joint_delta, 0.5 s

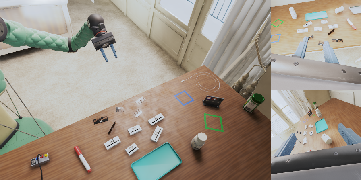R joints 25 41 -4 114 -91 52 -12, 795 -302 228, 62 77 -12, 73 -63 -28, 110. L joints 13 48 14 130 -101 73 -27, 658 381 246, 68 -59 -44, -73 -62 -29, 40. Torso joints 554. Camera 969 -248 840, -16 62 -77, 94 34 8

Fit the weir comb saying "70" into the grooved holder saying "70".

R500500501501500500500500 L670498274443489586485500
